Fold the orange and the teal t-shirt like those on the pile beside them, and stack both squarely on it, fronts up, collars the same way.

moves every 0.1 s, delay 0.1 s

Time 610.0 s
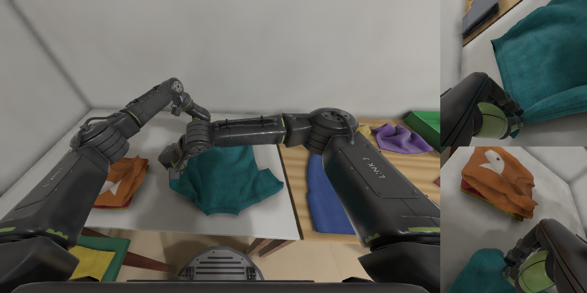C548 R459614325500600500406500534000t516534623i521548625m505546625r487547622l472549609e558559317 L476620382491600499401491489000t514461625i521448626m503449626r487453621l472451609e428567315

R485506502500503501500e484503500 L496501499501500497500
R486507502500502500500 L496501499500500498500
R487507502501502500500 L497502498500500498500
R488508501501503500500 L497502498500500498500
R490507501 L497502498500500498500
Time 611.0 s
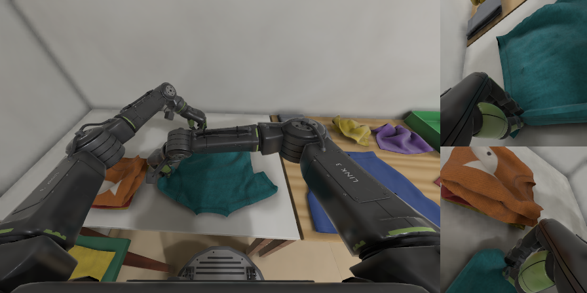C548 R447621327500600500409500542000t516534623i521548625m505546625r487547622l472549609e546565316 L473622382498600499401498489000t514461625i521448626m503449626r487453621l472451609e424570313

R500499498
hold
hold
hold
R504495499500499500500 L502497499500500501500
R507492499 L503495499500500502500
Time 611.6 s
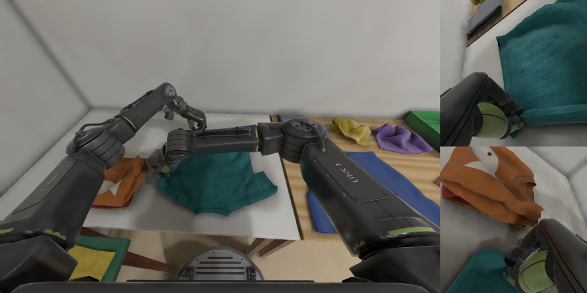C548 R447621327500600500409500541000t516534623i521548625m505546625r487547622l472549609e546565316 L473622382498600499401498489000t514461625i521448626m503449626r487453621l472451609e424570314

R508491499500498501500 L505494498500500502500
R509491499 L505494498500500503500
R510491498500498500500 L504495499500500503500
R510491498500498500500 L504496499500500503500
R511491499500497500500 L505496499500500503500
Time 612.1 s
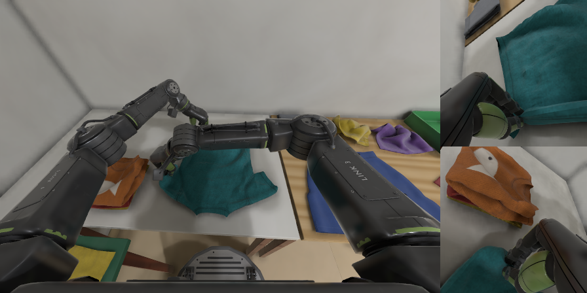C548 R451617326500600500408500538000t516534623i521548625m505546625r487547622l472549609e550563316 L475620382493600499401493489000t514461625i521448626m503449626r487453621l472451609e426568314

R513491499500497500500 L506496499500500503500
R514491498500497501500 L506496499500500504500
R515491497501497502500 L506497498499500504500
R516491497501497502500 L506497498499500504500
R517493498500497502500 L506497499500500504500
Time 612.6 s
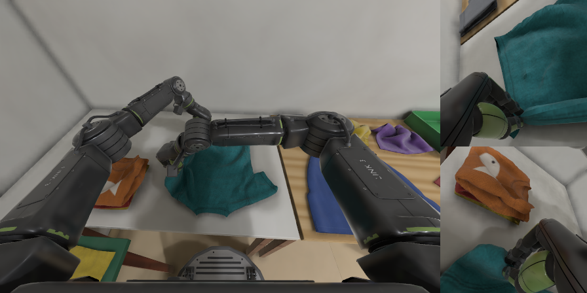C548 R458612326498600501406498533000t516534623i521548625m505546625r487547622l472549609e558561316 L477619382486599498402486489000t514461625i521448626m503449626r487453621l472451609e429566315

R517496498500496502500 L506498499500500504500
R517498498501496502500e520499497 L506499498500500504500
R518498498501496502500e519497497 L506499498500501504500
R518499498501496502500 L506499498500501504500
R518499497500496503500 L506500498499501504500
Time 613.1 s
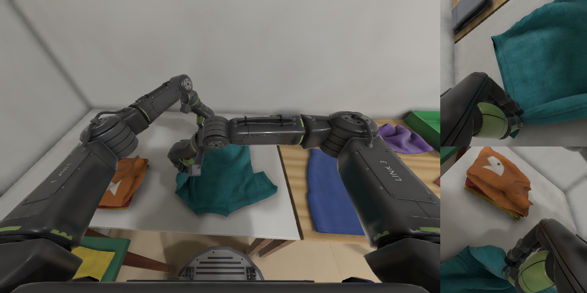C548 R468610325494600502404493526000t516534623i521548625m505546625r487547622l472549609e569560315 L480618382479598498403479490000t514461625i521448626m503449626r487453621l472451609e434564317

R518499497500496503500 L505500499500501504500
R518501497501496503500 L506501498500501504500
R517503498501496503500 L506500498500500504500
R515505497501496504500 L506501498500500504500
R514507497501496504500 L505502498500501504500
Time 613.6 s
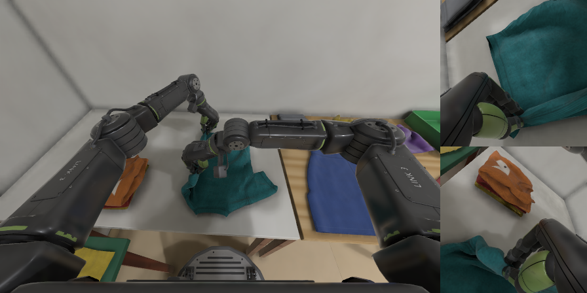C548 R477611324487599502403487518000t516534623i521548625m505546625r487547622l472549609e581562311 L482619382472596497405471491000t514461625i521448626m503449626r487453621l472451609e440562317

R514508497500496503500 L506502498500501504500
R513507498500497503500 L505502498500500503500
R511507498501497504500 L504502498499500503500
R510508498501497503500 L503502498499501503500
R509508498500498503500 L504502498500502503500
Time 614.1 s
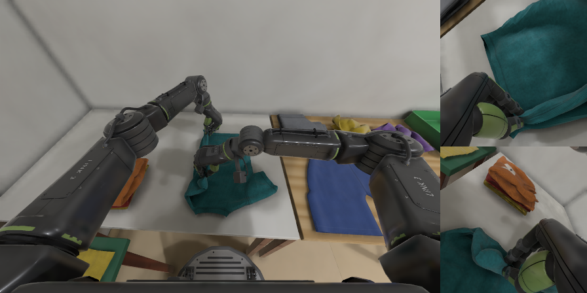C548 R483616323480598503403480511000t516534623i521548625m505546625r487547622l472549609e590566306 L485621382465594497407465493000t514461625i521448626m503449626r487453621l472451609e447562317

R508508498500498503500 L503502498501501503500
R507507498500498502500 L502501498500501502500
R505506498500498502500 L501501498500501501500
R503503499e502500498 L500500498500500501500
R501501499
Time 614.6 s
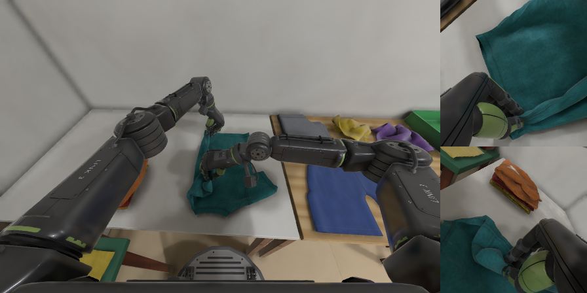C548 R487620323475597502404475508000t516534623i521548625m505546625r487547622l472549609e594570302 L486622382461592498408461494000t514461625i521448626m503449626r487453621l472451609e453561317

hold
L499499498
hold
hold
R498498499 L499498497
L498498497
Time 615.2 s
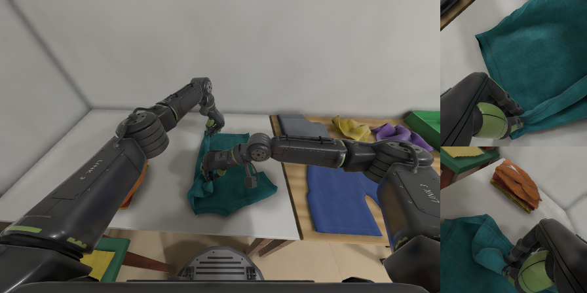C548 R487621323475597502403475508000t516534623i521548625m505546625r487547622l472549609e595570302 L486623382461592497408461494000t514461625i521448626m503449626r487453621l472451609e454561317

R498499499
hold
hold
hold
R501499499500500499500t503528488i498484492m500494496r500503500l500503500 L500498498500500499500t505464482i498519491m502508495r500497501l500497501
R501498499500500497500t501511496i500503500m499509500r500511501l498511502 L501498498500500497500t503486493i499502498m501495498r500492500l498487502
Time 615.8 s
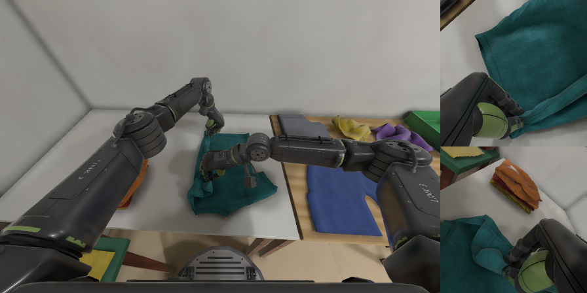C548 R487621323475597502403475508000t516534623i521548625m505546625r487547622l472549609e594570303 L486623381461592497408461494000t514461625i521448626m503449626r487453621l472451609e452562317

R501498499500500497500t499491501i500521502m498522501r498527502l499523501 L501498498501500497500t501513499i500483500m501478501r498473502l499475501
R501498498500500497500t499482502i500524501m499524501r499525500l500524500 L500498499501500497500t501523500i500479500m500477500r499471501l500474499
R502498498500500497500t499477503i499522500m499518500r501517499 L500498499500500497500t501527500i500479499m501481499r501480500l502483498
R502498499500500497500t500487501i500513499m500513500r502508498 L501498498500500497500t500516500i500487499m500492499r502492498l502492499
R501499499500500497500t500496500l501505499 L502497498500500497500t500505499i500495499
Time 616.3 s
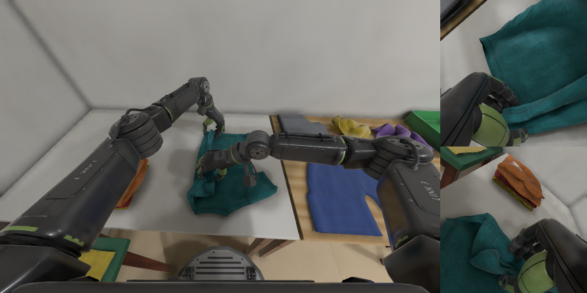C548 R489620323481598501402481508039t515518625i521573626m505571625r487574622l471575610e594568303 L487622382466594498406466494041t515482624i521426626m504424625r487424623l472423609e450562317

R501498499500500497500m500504500 L501497498500500497500t500499500i500499500
R501498499500500497500t500501500 L501498498m500501500
R501498498500499497500 L501498498501500498500
R501498498500499498500 L502498498501500497500
R501498499500500498500 L500498499500500497500
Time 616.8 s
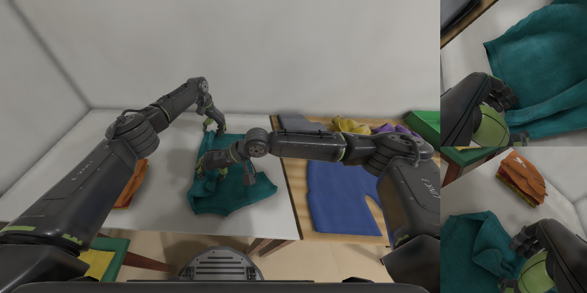C548 R490620323486599501401486507044t515517625i521577626m504576625r488577622l472579609e593566304 L488621381471596498405471494044t515483624i521424625m504424625r488423621l473422610e447563317

R502498499500500497500 L501497499500500497500
R502498499500500497500 L502497498500500497500
R501499499500500496500 L500498498500500496500
R501499499499500495500 L499498498501500495500
R501499499499500494500 L499499498501500494500
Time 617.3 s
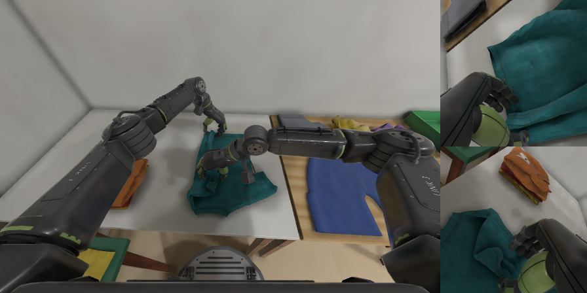C548 R491620323492600501401492507044t515517625i521577626m504576625r488577622l472579609e592564305 L489621381477597498403477494044t515482624i521424625m504424625r488423621l473422610e445564317

R502499498500500493500 L500499499500499494500
R504499498500500493500 L502499499500499493500
R506499498500500493500 L503499498501499493500
R508499498499500492500 L503499498501499493500
R509499497499500492500 L504498498501500492500
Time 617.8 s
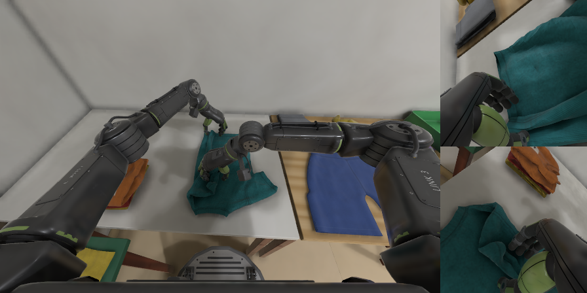C548 R494620322505600500400505508044t515518625i521577626m504576625r488577622l472579609e589560307 L491621381489599499401489492044t515482624i521424625m504424625r488423621l473422610e440567316

R512499497500500494500 L505498498501500491500e493504499
R516499496500500495500 L508499498501499491500
R520499495500500495500 L512499498501498492500
R521499495499500495500 L516499497500498492500
R519496496499502497500e513493493 L516496497501497493500
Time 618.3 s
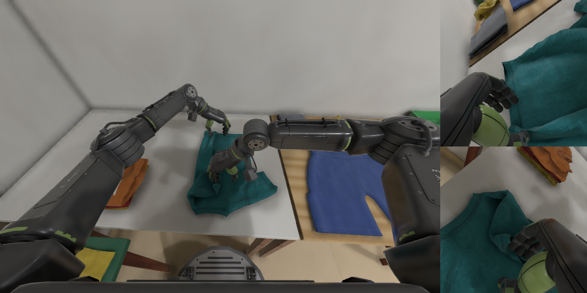C548 R503619320516599499402516508044t515518625i521577626m504576625r488577622l472579609e592557307 L497621381506600501401506490044t515482624i521424625m504424625r488423621l473422610e436570315

R517493497500503499500e513493492 L514494497501497495500
R514489498501504500500e515492491 L508489497500496497500
R511485499501506502500 L505484496500495499500
R508484499500507503500 L500483496500495501500
R506484501500506503500 L498483497500495501500
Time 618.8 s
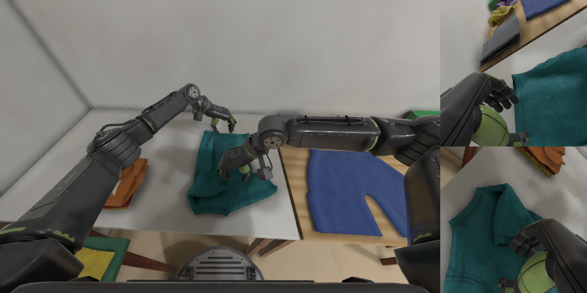C548 R511614320516599498403516516044t515518625i521577626m504576625r488577622l472579609e599553302 L502616380512599502402512483044t515482624i521424625m504424625r488423621l473422610e433572315

R505485502500506503500 L497485497500496501500
R504485503501506503500 L496486497500496500500
R502486503501505502500 L494486497500496500500
R501488503500504502500 L493488497500497500500
R500492502 L496493498
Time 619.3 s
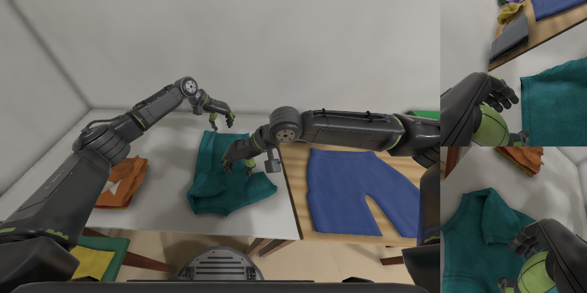C548 R513607321510599497404511526044t515518625i521577626m504576625r488577622l472579609e604551298 L500608379510599503404511475044t515482624i521424625m504424625r488423621l473422610e427569315

L498497499
hold
hold
hold
R506498499t500499500m500501500r500501500l500501500 L491497494500499501500t500501500i500499500m500499500r500499500l500498500
R512497501 L482496489499499502500
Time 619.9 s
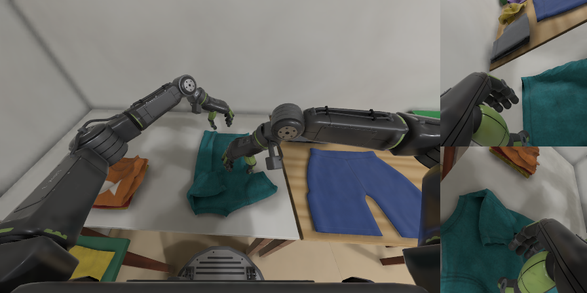C548 R514605322509600497404510527044t515518625i521577626m504576625r488577622l472579609e605550297 L499607378510599503404510475044t515482624i521424625m504424625r488423621l473422610e426568315

R515496502501500501500 L477496486499500502500e476495494
R516497503 L476495485500501502500e475496492
R517497504 L474495483500500502500e474498491
R517497506500500501500 L474496481499500502500
R517497506 L474496479499500502500
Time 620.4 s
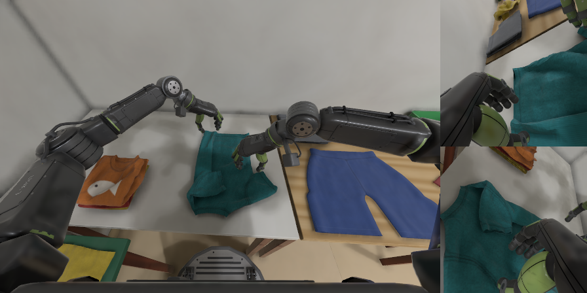C548 R523604324508600498404509527045t515517625i521577626m504577625r488578622l472580609e611550291 L486606371506600502404506474045t515483624i521423625m504423625r488422621l473420610e412567311

R517497507501500501500 L474496477499500503500
R517497508 L474497475498500503500
R516498509500500501500 L476498474498500503500
R514498510500500501500 L477499472499500503500
R513498511 L478499470499500503500
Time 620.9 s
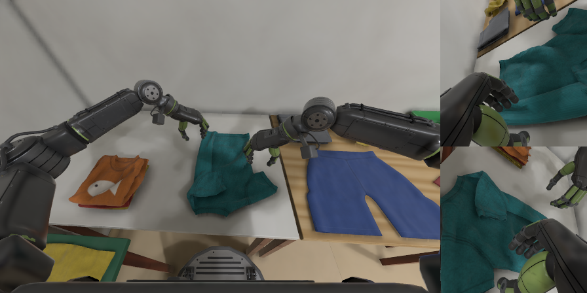C548 R532604329506600498404506527045t515517625i521577626m504577625r488578622l472580609e616552285 L472604358501600500403501474045t515483624i521423625m504423625r488422621l473420610e397566302

R511498511501500501500 L478500467499500504500
R508499512 L479501464498500504500
R507500515500499501500 L480502463498500504500e477493477
R506500517500499501500 L482502463498501504500
R506500519501499501500 L484503463499501504500
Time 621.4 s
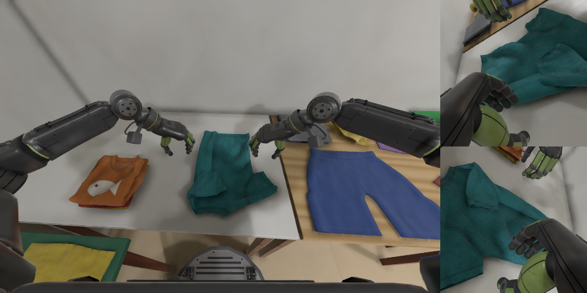C548 R537604337504600499404504526045t515517625i521577626m504577625r488578622l472580609e617553285 L460605339493600498404493474045t515483624i521423625m504423625r488422621l473420610e384565290

R506501521501499501500e494500508 L487504463499500504500
R505501523e492501510 L491504465498500504500
R504501524500499501500e490502512 L494505467498500504500
R504502524500499501500 L497507470499500503500
R504501523501499501500 L500509473499500503500
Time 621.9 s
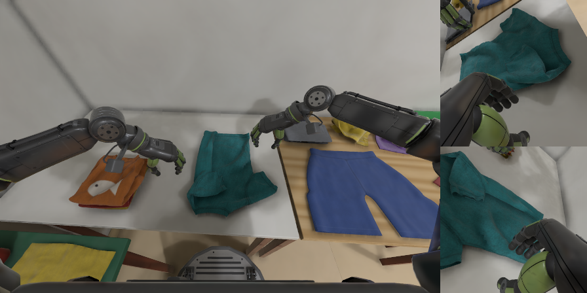C548 R540605350502600499403502524045t515517625i521577626m504577625r488578622l472580609e613554290 L454608320486599497404485474045t515483624i521423625m504423625r488422621l473420610e375563279

R502501521501499501500 L502512475499500503500
R502502520501499501500 L503515477499500502500
R501502519501499501500 L504516480499500502500
R499503518501499500500 L506515483
R496504516500498500500 L510510489
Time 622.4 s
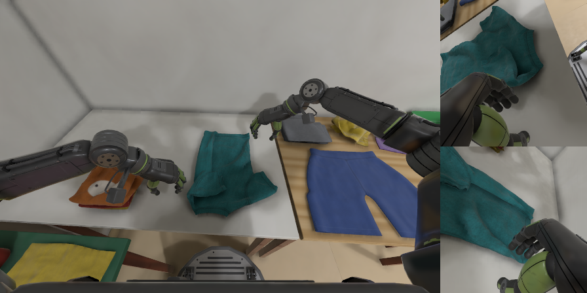C548 R541606362500600500403500523045t515517625i521577626m504577625r488578622l472580609e607556296 L455616308481598495405481475045t515483624i521423625m504423625r488422621l473420610e373564275

R494504515 L514504495
R492503514500499500500 L518501498
R491504513 L520502498
R490504512501499500500 L521502498
R490504511e484499511 L522502499e517504522
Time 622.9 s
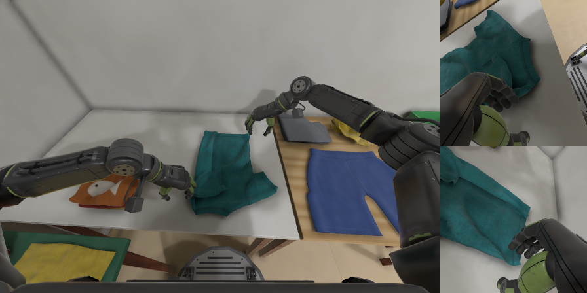C548 R537609370500600499402500520045t515517625i521577626m504577625r488578622l472580609e598558302 L464619305481598495405481475045t515483624i521423625m504423625r488422621l473420610e377568281

R489504510500499500500 L523501499e518504522
R489504510500499500500 L525500499500500500500
R489504508 L526498500
R491504507501499500500 L526495501
R494502504 L524489502501500498500
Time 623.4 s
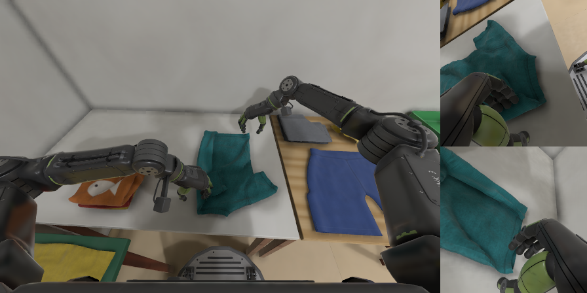C548 R531611376500600499402500518045t515517625i521577626m504577625r488578622l472580609e590559308 L478619305481598495405480475045t515483624i521423625m504423625r488422621l473420610e388572293

R497501501 L522483504501500496500
R499501500 L521480505501500495500
R498502500 L522481506502500495500
R498502500 L524488506501500496500
R498503500 L526496507501500497500
